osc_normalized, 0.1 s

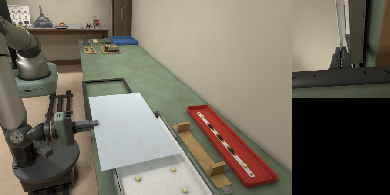R 301 -562 53, 100 0 -1, -1 0 -100, 2. Base. Camera 271 -1108 461, 32 81 -48, 94 -33 6

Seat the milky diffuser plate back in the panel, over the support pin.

[0.020, -0.139, 0.000, 0.000, 0.000, 0.000, 1.00, 0.000, 0.000, 0.000]
